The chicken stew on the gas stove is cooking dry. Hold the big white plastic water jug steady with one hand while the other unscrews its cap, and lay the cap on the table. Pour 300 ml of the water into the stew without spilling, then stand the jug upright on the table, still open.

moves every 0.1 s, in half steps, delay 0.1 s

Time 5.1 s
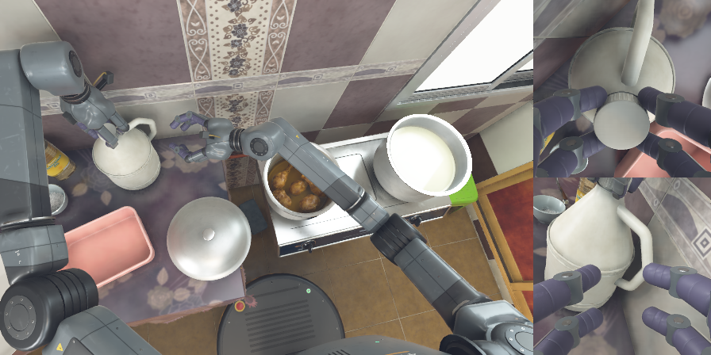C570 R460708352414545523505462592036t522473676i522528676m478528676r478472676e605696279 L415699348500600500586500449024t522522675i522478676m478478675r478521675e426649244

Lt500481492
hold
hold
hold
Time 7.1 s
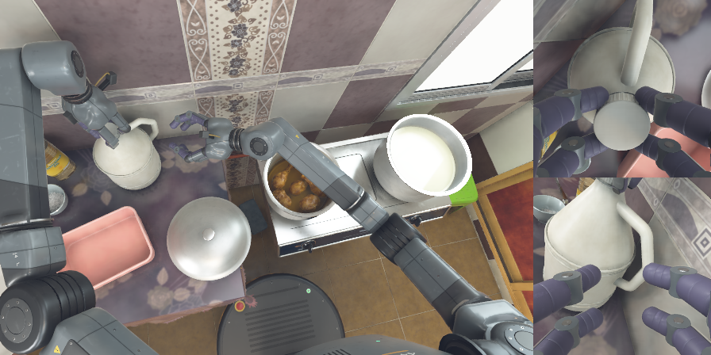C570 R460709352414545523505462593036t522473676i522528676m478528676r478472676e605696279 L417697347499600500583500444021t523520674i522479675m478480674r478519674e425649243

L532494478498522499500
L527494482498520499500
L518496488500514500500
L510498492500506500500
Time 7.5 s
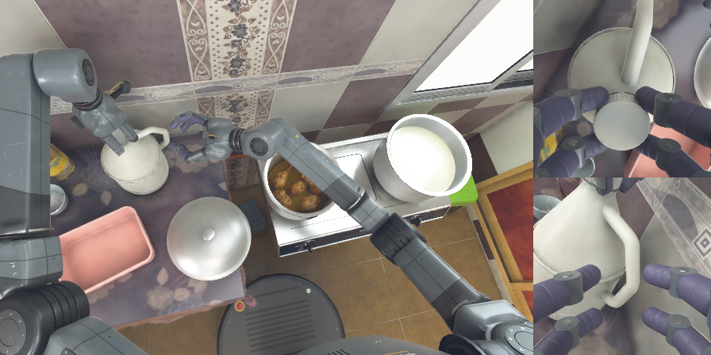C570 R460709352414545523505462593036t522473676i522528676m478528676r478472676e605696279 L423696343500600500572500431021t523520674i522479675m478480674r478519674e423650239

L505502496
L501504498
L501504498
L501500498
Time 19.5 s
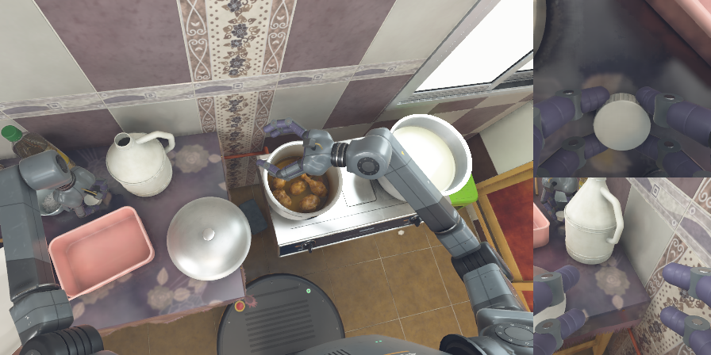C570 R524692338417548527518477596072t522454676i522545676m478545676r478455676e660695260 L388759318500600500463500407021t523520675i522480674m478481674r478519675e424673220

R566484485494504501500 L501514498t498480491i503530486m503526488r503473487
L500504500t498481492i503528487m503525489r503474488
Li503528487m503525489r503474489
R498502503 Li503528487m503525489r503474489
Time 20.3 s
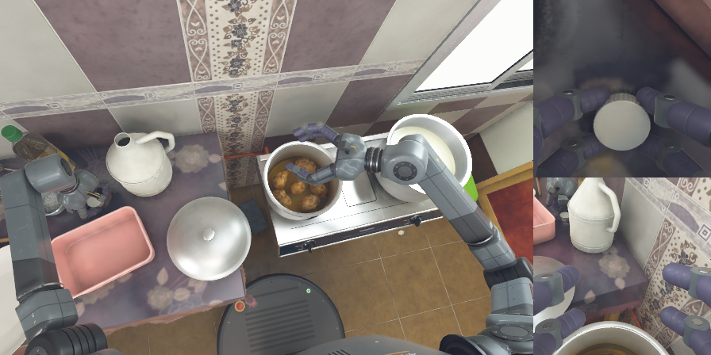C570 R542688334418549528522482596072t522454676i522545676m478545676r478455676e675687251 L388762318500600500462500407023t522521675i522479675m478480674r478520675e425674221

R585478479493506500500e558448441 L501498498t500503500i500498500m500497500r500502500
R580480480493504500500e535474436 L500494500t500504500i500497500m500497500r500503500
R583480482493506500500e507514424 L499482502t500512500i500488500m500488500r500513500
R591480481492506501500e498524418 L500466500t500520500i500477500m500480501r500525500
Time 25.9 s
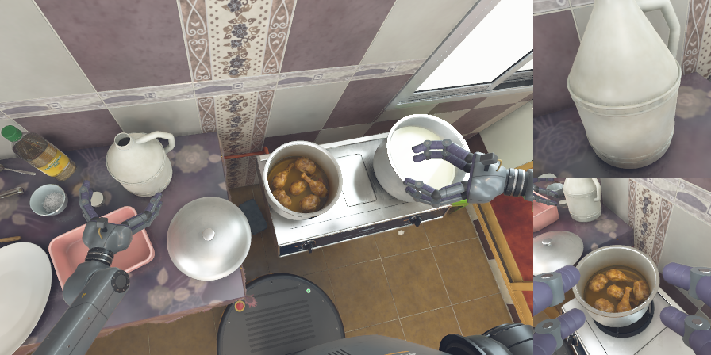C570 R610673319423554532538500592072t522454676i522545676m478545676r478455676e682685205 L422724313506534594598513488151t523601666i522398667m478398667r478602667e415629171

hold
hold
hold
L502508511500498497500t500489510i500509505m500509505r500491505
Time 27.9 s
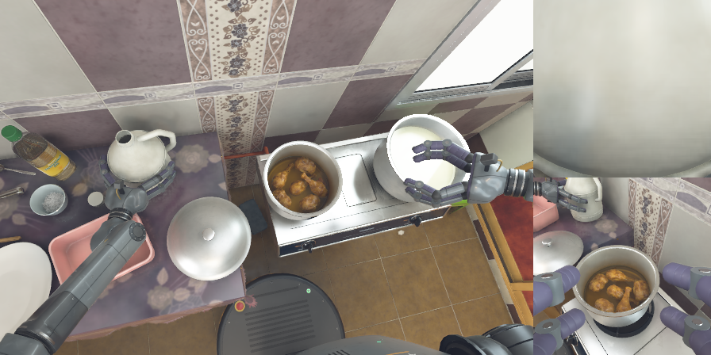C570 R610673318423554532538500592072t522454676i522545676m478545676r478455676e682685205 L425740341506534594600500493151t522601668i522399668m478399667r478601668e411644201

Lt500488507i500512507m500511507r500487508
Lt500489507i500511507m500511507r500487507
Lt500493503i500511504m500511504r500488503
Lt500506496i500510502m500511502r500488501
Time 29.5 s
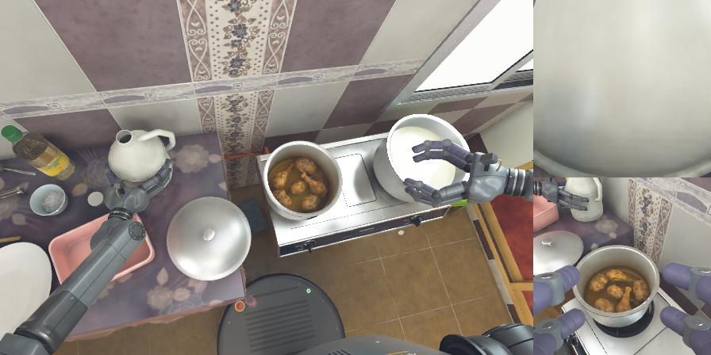C570 R610673319423554532538500592072t522454676i522545676m478545676r478455676e682685205 L426740341506534594600500493151t522586675i522415676m478418677r478583676e411644201

L512442501501500506500
L522420500501500508500
L536416498502502514500
L550426498502502521500
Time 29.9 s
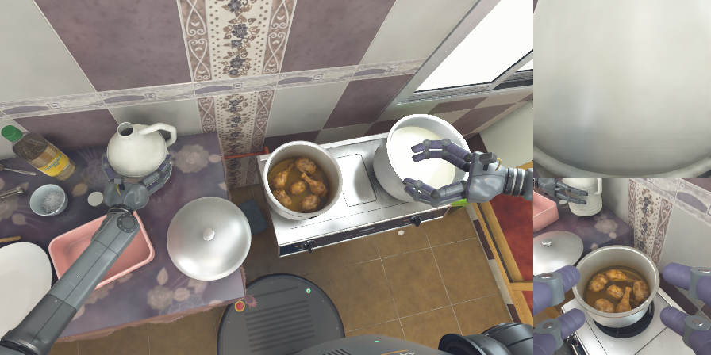C570 R610673319423555532538500592072t522454676i522545676m478545676r478455676e682685205 L428728341504535594600505494151t522586675i522416677m478419677r478583676e411640196

L562440499503502527500
L573452500505504535500
L582464498504504539500
L582468498505504538500e498500530
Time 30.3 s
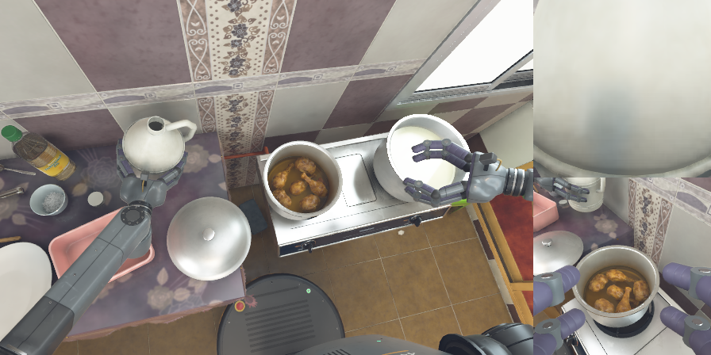C570 R610673319423555532538500592072t522454676i522545676m478545676r478455676e682685205 L442717341498533594596528493151t522586675i522416677m478419677r478583676e411637193

L578474496505504538500e500498539
L577474498505504538500
R501500498 L578482496504502539500
L580484497506502541500
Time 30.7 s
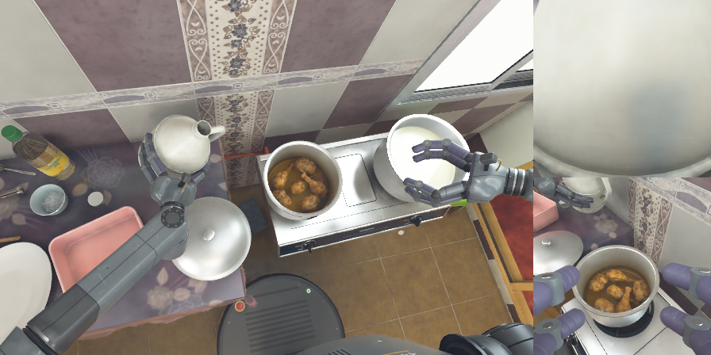C570 R610673319423555532538500592072t522454676i522545676m478545676r478455676e682685205 L459712341491529595583555492151t522587675i522417677m478419677r478584676e411637201

L580486497506502541500i500515503m500520503
L577486498506502541500e515514576
L578490496506502541500e522516584
L576492497507502539500i500512503m500518504e526520582
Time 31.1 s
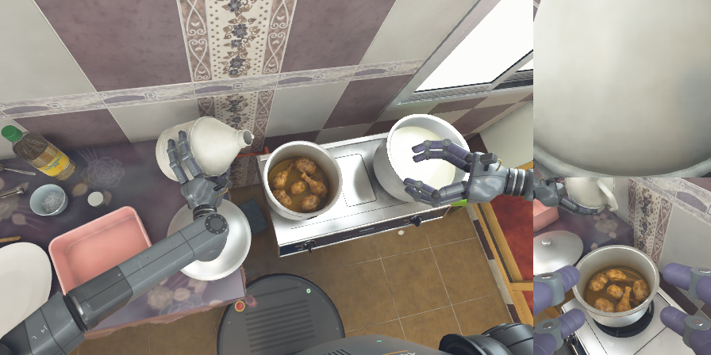C570 R610673319423555532538500592072t522454676i522545676m478545676r478455676e682685205 L476709340484522596561579493151t522588675i522418677m478421677r478585676e413640217

L576492497507502539500e532522581
L576492497506502541500e536524578
L573492497506502541500e539522576
L566492497506502536500e538516568
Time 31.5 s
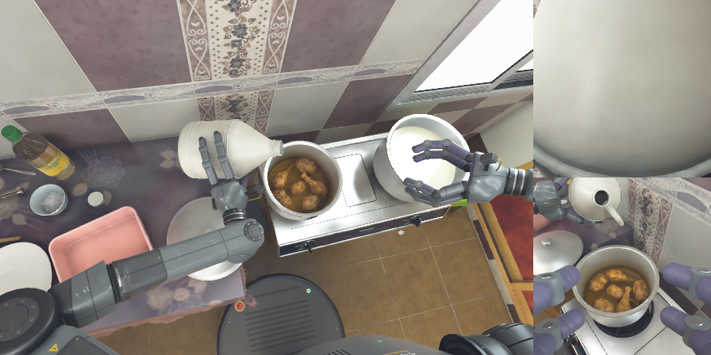C570 R610673319423555532538500592072t522454676i522545676m478545676r478455676e682685205 L493708340480512597535594495151t522588675i522418677m478420677r478585676e420645235

L556492497504502529500
L541494497502502521500
L524496497504500512500t500490503m500517504r500472506
L508496499504500505500
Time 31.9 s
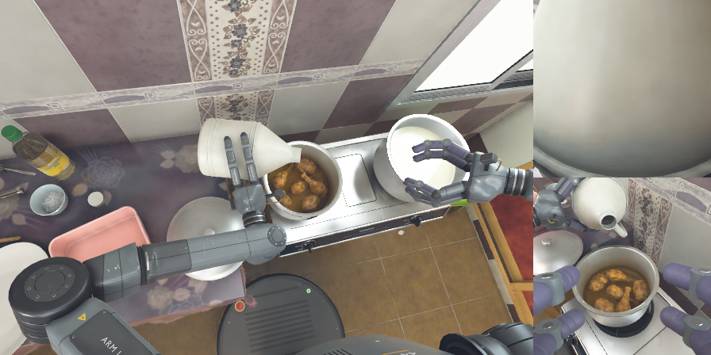C570 R610673319423555532538500592072t522454676i522545676m478545676r478455676e682685205 L503707339480506598515599497151t522588675i522418677m478420677r478585676e427648247

hold
hold
L501496498
hold
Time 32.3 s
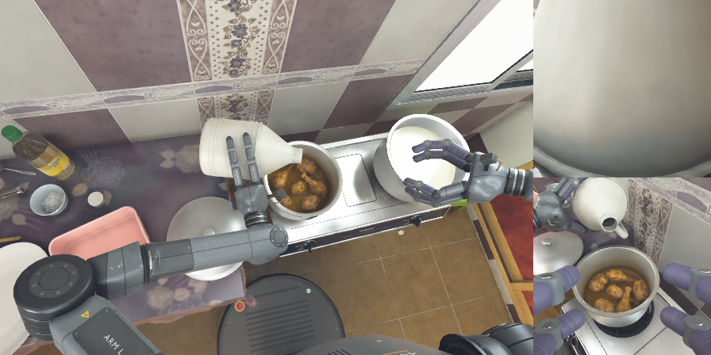C570 R610673319423555532538500592072t522454676i522545676m478545676r478455676e682685205 L504707339480505598514599498151t522588675i522417677m478420678r478585676e428649248

hold
L501496498
hold
L501496498500500503500
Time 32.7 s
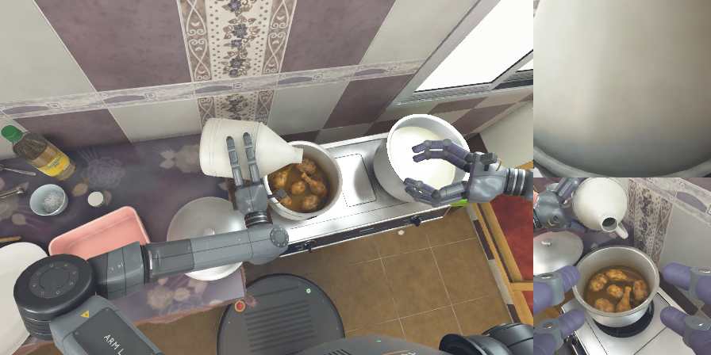C570 R610673319423554532538500592072t522454676i522545676m478545676r478455676e682685205 L504707339480505598514599498151t522588675i522417677m478420678r478585676e428649248

hold
L501496498502500501500
hold
L500496500502500504500
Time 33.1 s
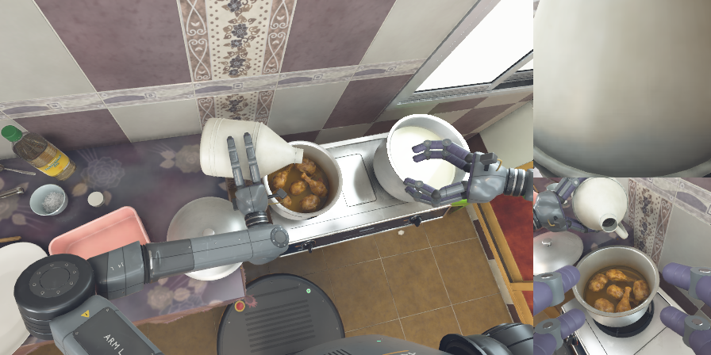C570 R610673319423554532538500592072t522454676i522545676m478545676r478455676e682685205 L504707339480505598514599498151t522588675i522417677m478420678r478585676e428649248

L500496500502500511500
L501494498503500517500e503506502
L504494498503500519500t500489503i500511503m500516503r500470506e501516496
L504494498505500521500
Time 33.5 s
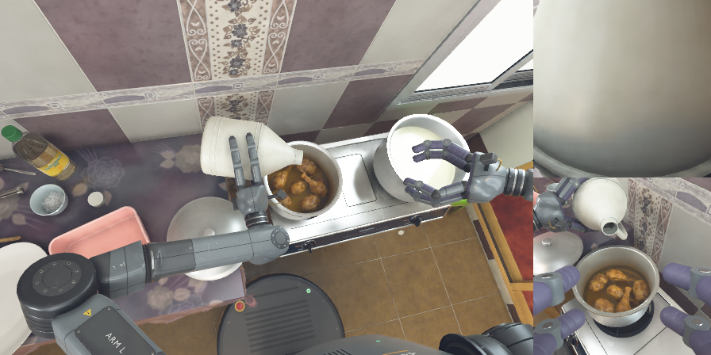C570 R610673319423555532538500592072t522454676i522545676m478545676r478455676e682686205 L504706339479502598505600499151t522588675i522417677m478420678r478585676e429650248

L504494498505500518500
L504494498504500515500t500485505i500522505m500526502r500469503
L503494500504500512500t500484506m500527502
L503496500503500509500
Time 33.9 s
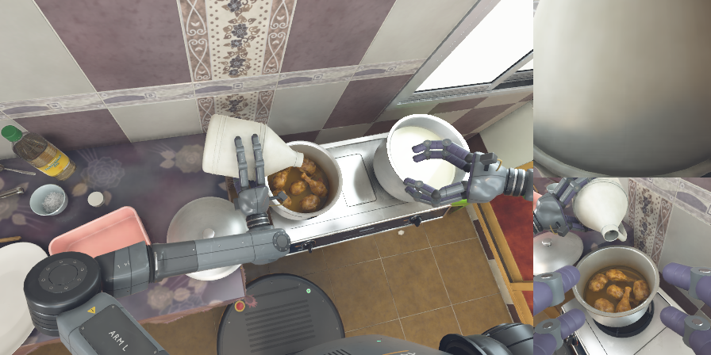C570 R610673319423555532538500592072t522454676i522545676m478545676r478455676e682685205 L505706339479497598492600501151t522588675i522418677m478421677r478585675e430651249

L501496498503500507500
L501496498
L501496498
L501498498500500500500
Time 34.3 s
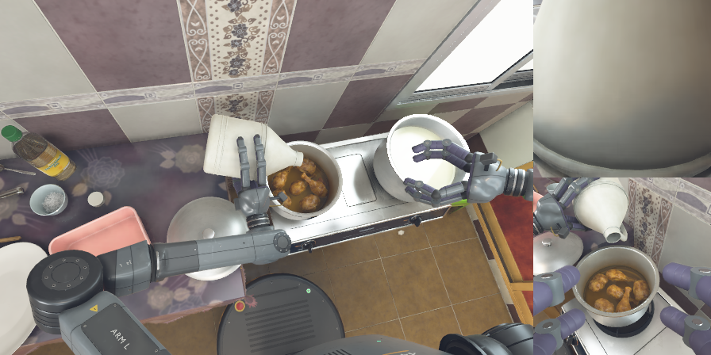C570 R610673319423555532538500592072t522454676i522545676m478545676r478455676e682685205 L506706339479495598488599502150t522587676i522418677m478421676r478584675e431652250

hold
hold
hold
hold
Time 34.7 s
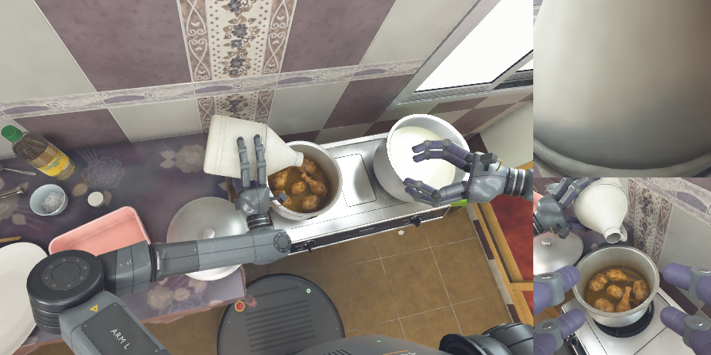C570 R610673319423555532538500592072t522454676i522545676m478545676r478455676e682685205 L506706339479496598488599502150t522587676i522418677m478421676r478584675e431652250

hold
L503494500503500507500
L506494499504500512500
L504496498501500508500
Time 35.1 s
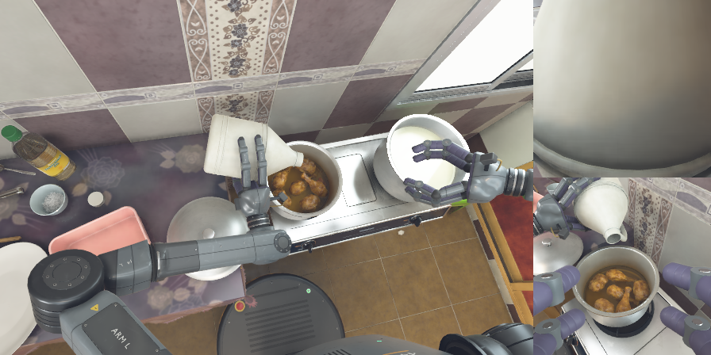C570 R610673319423555532538500592072t522454676i522545676m478545676r478455676e682685205 L506705339480494598485599502150t522587676i522419677m478421676r478584675e431652250

L501496498500500503500
hold
hold
hold
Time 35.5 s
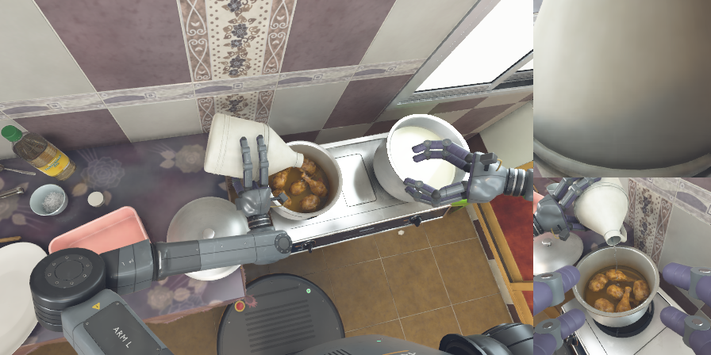C570 R610673319423554532538500592072t522454676i522545676m478545676r478455676e682685205 L506705339480494598482598503150t522587676i522419677m478421676r478584675e431652251

hold
hold
hold
L503494500501500506500e500506497
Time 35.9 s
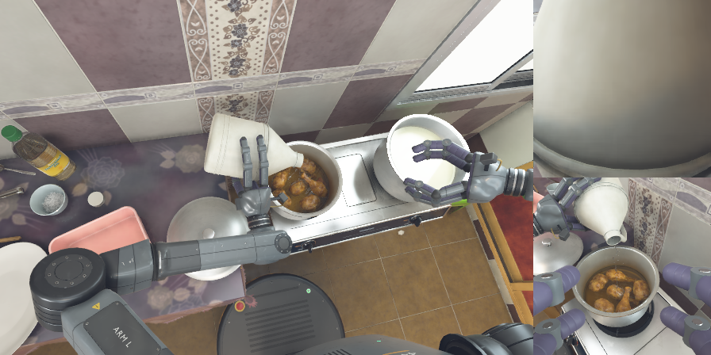C570 R610673319423555532538500592072t522454676i522545676m478545676r478455676e682685205 L506705339480494598482598502150t522587676i522419677m478421676r478584675e431652251

L504492498503500509500e499510494
L504494498503500507500
hold
hold
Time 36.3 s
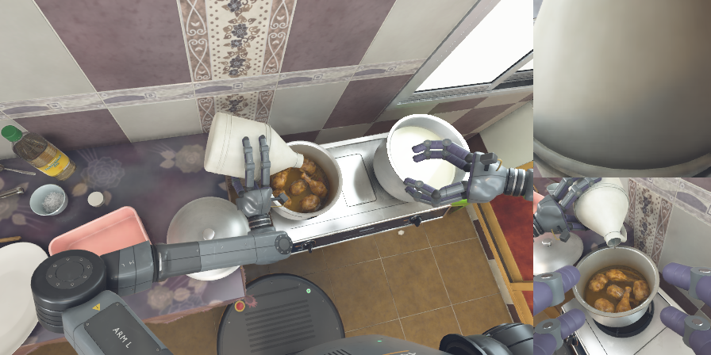C570 R610673319423555532538500592072t522454676i522545676m478545676r478455676e682685205 L507705339480492598478597503150t522587676i522419677m478421676r478584675e431653250

hold
hold
hold
hold
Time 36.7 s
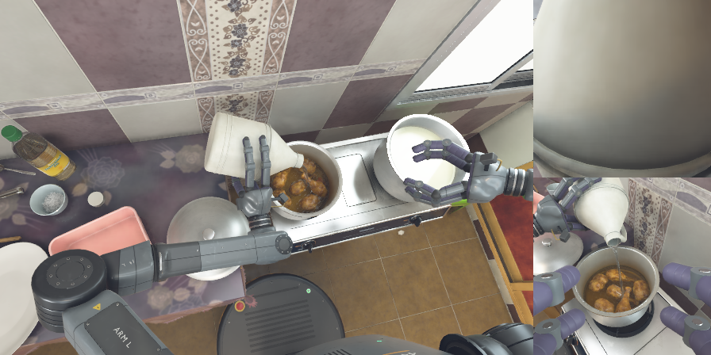C570 R610673319423555532538500592072t522454676i522545676m478545676r478455676e682685205 L507705339480492598478597503150t522587676i522419677m478421676r478584675e431653250

L501494498500500503500
L504490498503500507500
hold
hold
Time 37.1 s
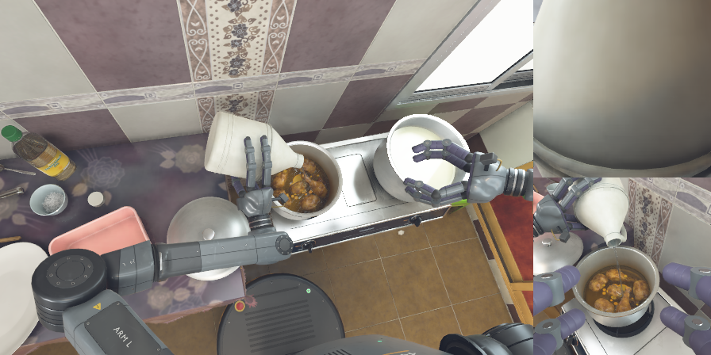C570 R610673319423555532538500592072t522454676i522545676m478545676r478455676e682685205 L507704339480491598475597504150t522587676i522419677m478421676r478584675e431653251

L500496500500500500500
hold
hold
hold
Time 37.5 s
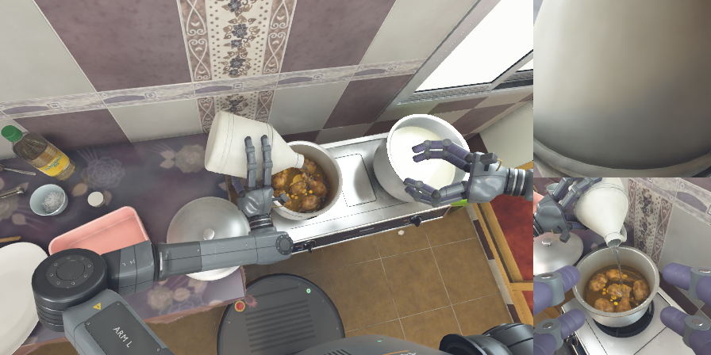C570 R610673319423555532538500592072t522454676i522545676m478545676r478455676e682685205 L507704339480491598474597503150t522587676i522418677m478421676r478584675e432653251

hold
hold
L501496498502500501500
L501494498
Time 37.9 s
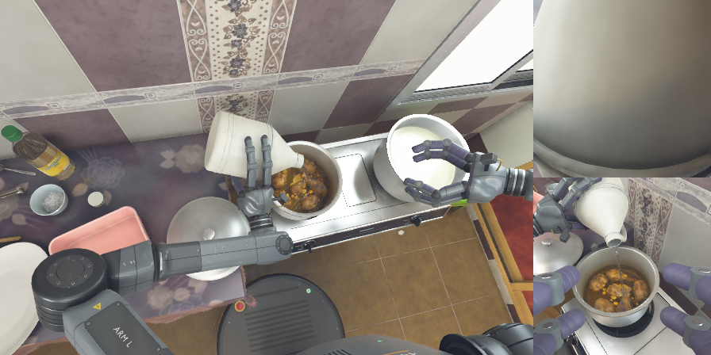C570 R610673319423555532538500592072t522454676i522545676m478545676r478455676e682685205 L507704339480491598474597503150t522587676i522418677m478421676r478584675e432653251

L501494498502500501500
hold
hold
hold
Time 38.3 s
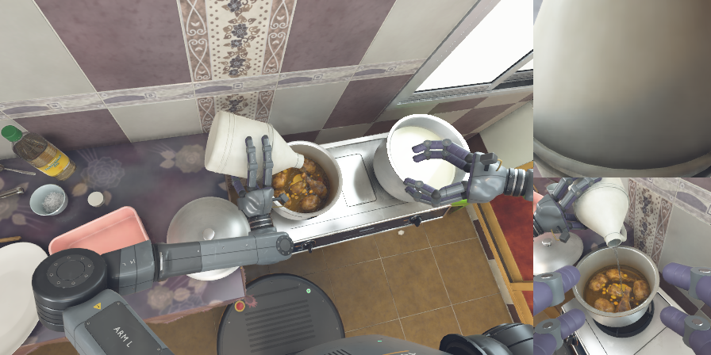C570 R610673319423554532538500592072t522454676i522545676m478545676r478455676e682685205 L508703339481491598473596504150t522587676i522418677m478421676r478584675e432653251

hold
hold
L500496500500500500500
hold
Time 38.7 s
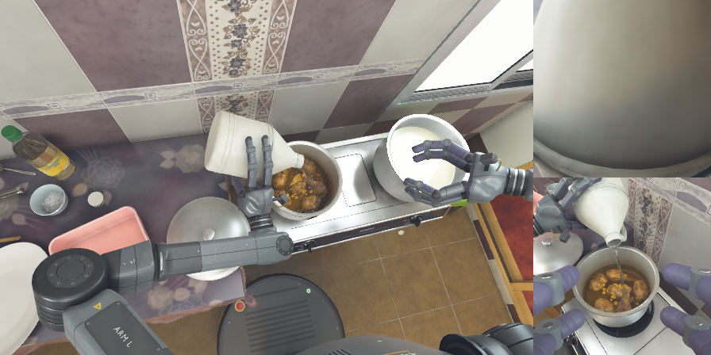C570 R610673319423554532538500592072t522454676i522545676m478545676r478455676e682685205 L508703339481491598473596504149t522587676i522418677m478421676r478584675e432653251

L501496498502500501500
L501496498
hold
hold
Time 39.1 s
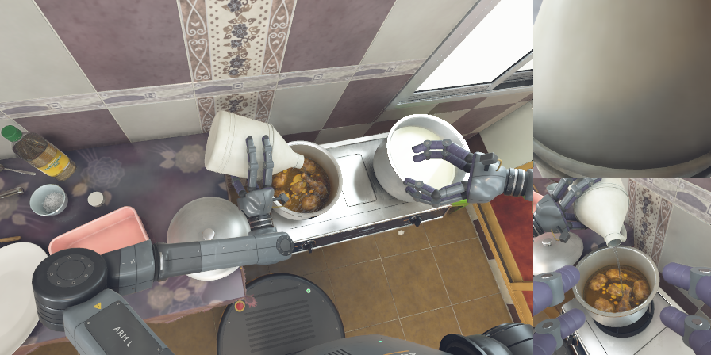C570 R610673319423554532538500592072t522454676i522545676m478545676r478455676e682685205 L508703339481490598472596504149t522587676i522418677m478421676r478584675e432653251

hold
hold
hold
hold
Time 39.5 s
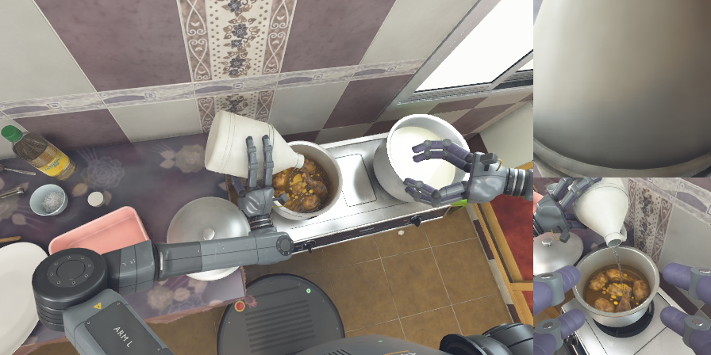C570 R610673319423554532538500592072t522454676i522545676m478545676r478455676e682685205 L508703339481490598472596504149t522587676i522418677m478421676r478584675e432652251

hold
hold
hold
hold
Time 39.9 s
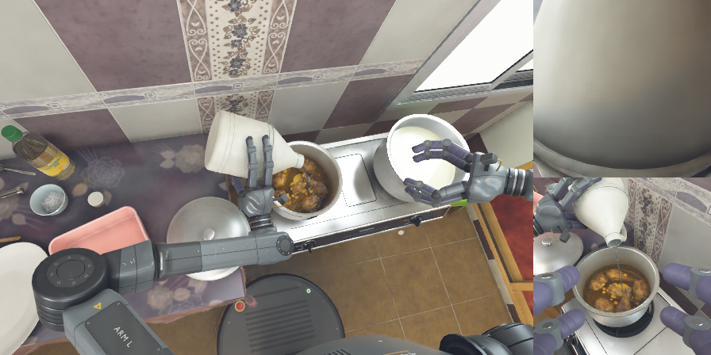C570 R610673319423554532538500592072t522454676i522545676m478545676r478455676e682685205 L508703339481490598472596504149t522587676i522418677m478421676r478584675e432652251

hold
hold
hold
L501496498t500483504i500522504r500469504
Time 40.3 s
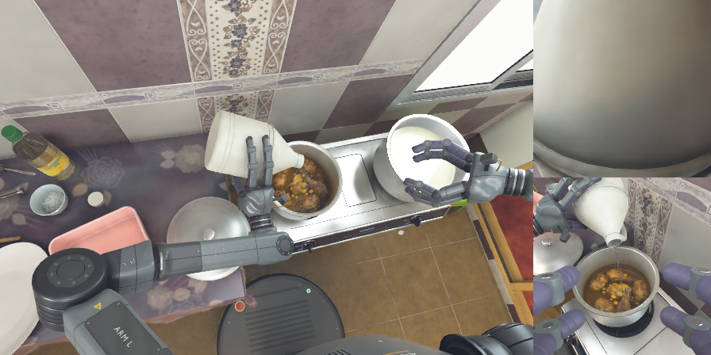C570 R610673319423554532538500592072t522454676i522545676m478545676r478455676e682685205 L508703339481490598472596504149t522587676i522418677m478421676r478583675e432652251

hold
hold
L500498500
hold
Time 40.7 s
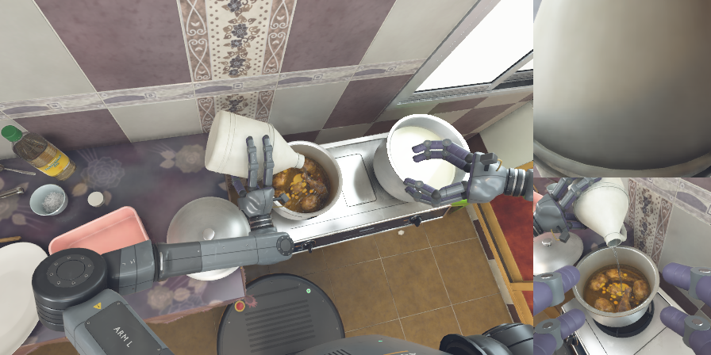C570 R610673319423554532538500592072t522454676i522545676m478545676r478455676e682685205 L508703339481490598472596504149t522586676i522418677m478421676r478583675e432652251

hold
hold
hold
hold
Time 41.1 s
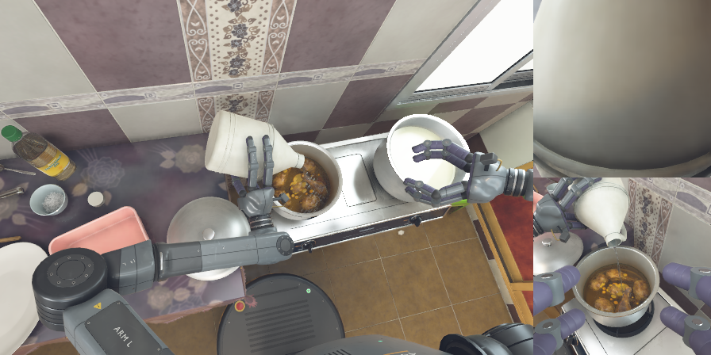C570 R610673319423554532538500592072t522454676i522545676m478545676r478455676e682685205 L508703339481490598472596504149t522586676i522418677m478421676r478583675e432652251

hold
hold
hold
hold
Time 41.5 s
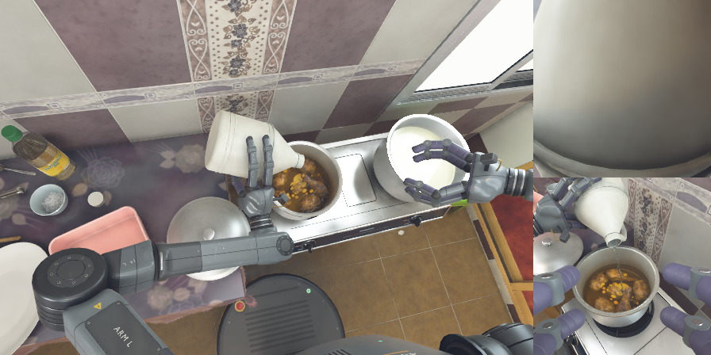C570 R610673319423554532538500592072t522454676i522545676m478545676r478455676e682685205 L508703339481490598472596504149t522586676i522418677m478421676r478583675e432653251

hold
hold
hold
hold
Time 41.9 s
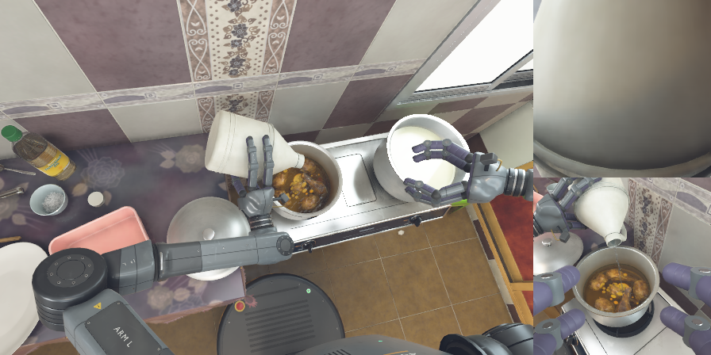C570 R610673319423554532538500592072t522454676i522545676m478545676r478455676e682685205 L508703339481490598472596504149t522586676i522418677m478421676r478583675e432653251

L498500499500500493500
L496502499499500484500
L493504500497500473500
L490506500494500464500
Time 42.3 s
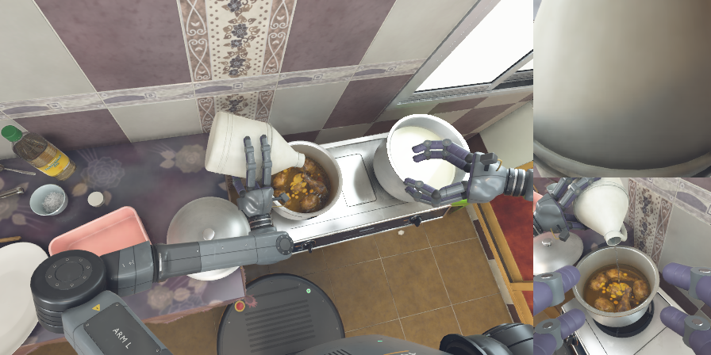C570 R610673319423554532538500592072t522454676i522545676m478545676r478455676e682685205 L507703339480493598480598503149t522586676i522418677m478421676r478583675e431653250

L487508501494500459500e487500481
L483508500495500458500e483494479
L473508501495500458500
L457506502494500459500
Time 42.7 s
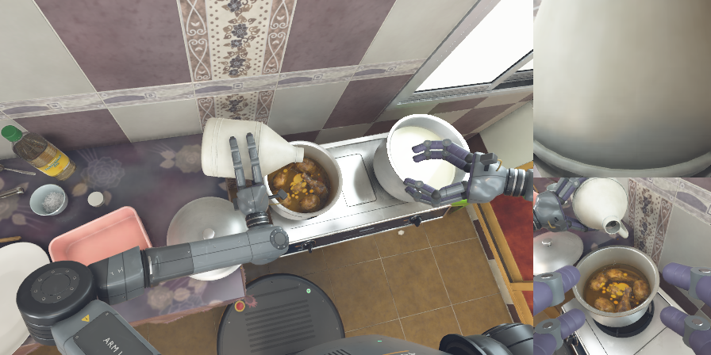C570 R610673319423554532538500592072t522454676i522545676m478545676r478455676e682686205 L505706339479502598507600499149t522586676i522418677m478421676r478583675e428653246

L438504501494500459500
L427504500497498459500
L420502500497498459500
L418504502496498461500
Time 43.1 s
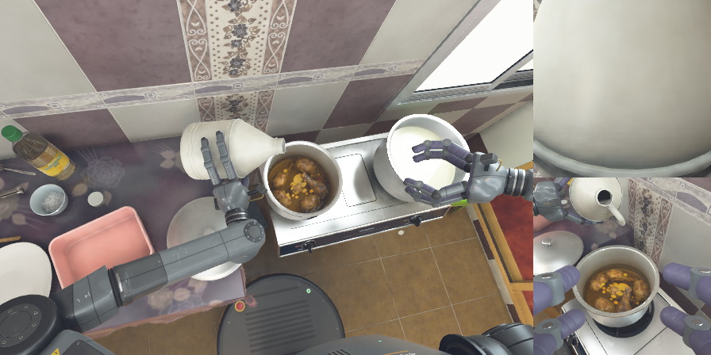C570 R610673319423554532538500592072t522454676i522545676m478545676r478455676e682686205 L490708340481514597543590495149t522586676i522418677m478421676r478583675e420649232

L418502502496498461500e471464423
L420504500494498459500
L418504502494498459500
L418506502496498461500
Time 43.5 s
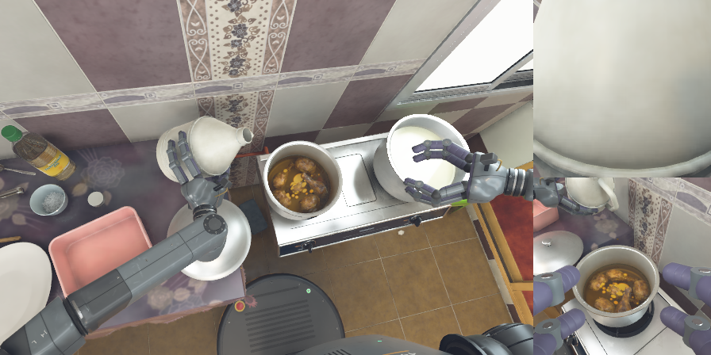C570 R610673319423554532538500592072t522454676i522545676m478545676r478455676e682685205 L472710340486524596569572492148t522586676i522418677m478421676r478583675e413643215

L426506502498498464500
L436508501497498469500e495476462
L438512501496498471500e497474473
L427514503498498464500
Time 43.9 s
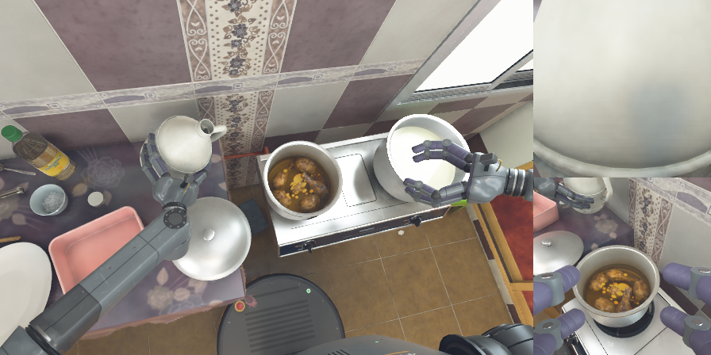C570 R610673318423554532538500592072t522454676i522545676m478545676r478455676e682685205 L457712341492529595586550492148t522586676i522418677m478421676r478583675e411638202

L417522500497498462500
L412528500496498461500
L417530500497498462500
L430538500498498467500
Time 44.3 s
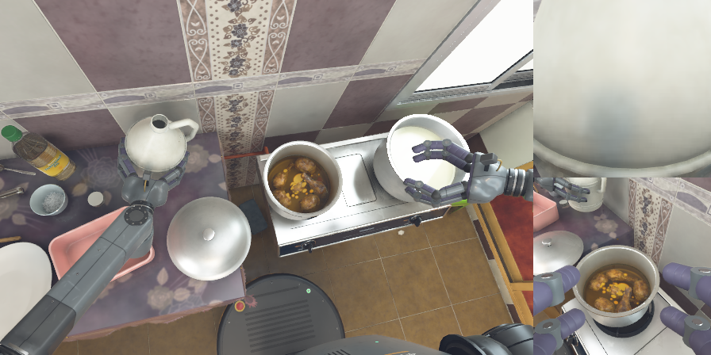C570 R610673318423554532538500592072t522454676i522545676m478545676r478455676e682685205 L439718341500533594597522492148t522585676i522418677m478420676r478582675e411636194

L443546502498498472500
L454556502498496479500
L467570499500496486500
L482568497501498491500
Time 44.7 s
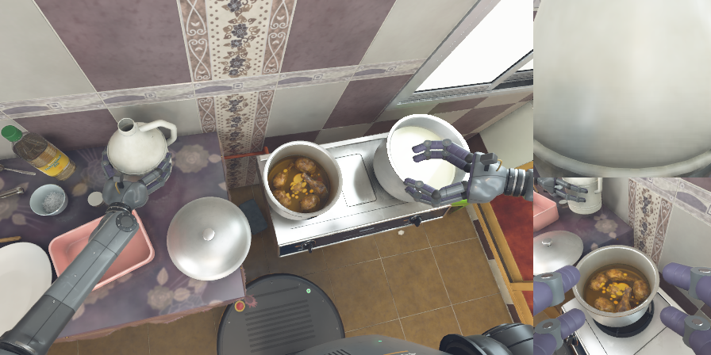C570 R610673319423554532538500592072t522454676i522545676m478545676r478455676e682685205 L427730342506535594600503493148t522585676i522418677m478420676r478582675e411638196

L494550498
L497524500
L501508498
hold
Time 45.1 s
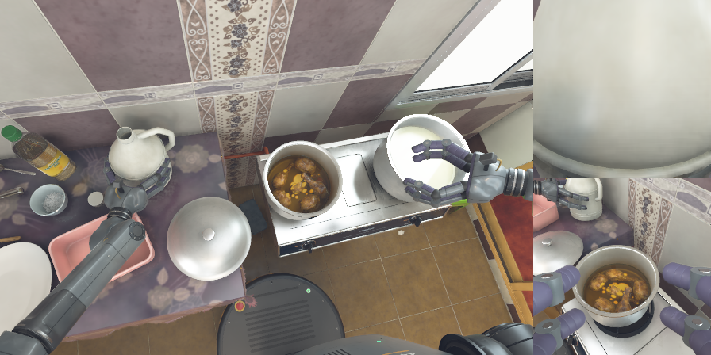C570 R610673319423555532538500592072t522454676i522545676m478545676r478455676e682685205 L425739342506534594600500493148t522585676i522418677m478420676r478582675e411642201

hold
hold
Lt500492502i500512503m500514502r500485503
L500500497t499500500i500500501m500500501r500499500
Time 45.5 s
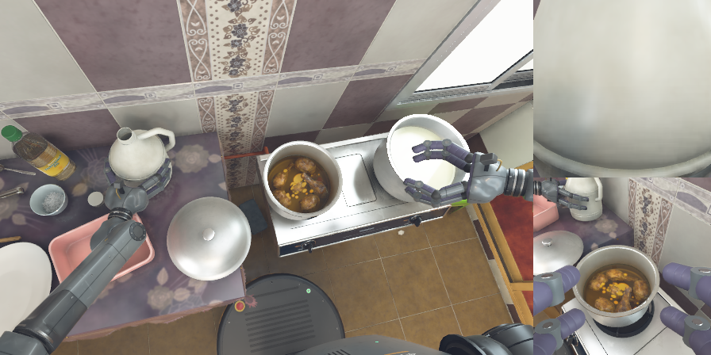C570 R610673319423555532538500592072t522454676i522545676m478545676r478455676e682685205 L426739341506534594600500493148t522585676i522418677m478420676r478582675e411642202

Lt500502500i500499500m500499500r500502500
L500498497t500503500i500498500m500498500r500503500
L500498497t500503499i500498499m500498500r500503500
L499496494t500506497i500493496m500490498r500509498
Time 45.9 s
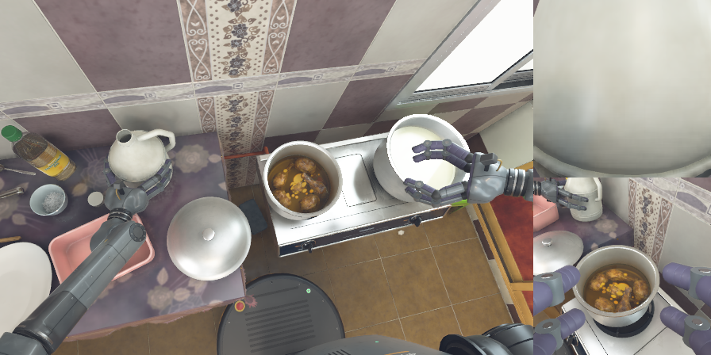C570 R610673319423554532538500592072t522454676i522545676m478545676r478455676e682685205 L425739341506534594600500493151t521589675i522414676m478417675r478586674e411642201

L499494484t501516490i500482489m500482492r500516493
L499490470t501521485i500475485m500477487r500521488
L498480454t500515489i500483489r500516490
L496470439500502503500t500506494r500510493
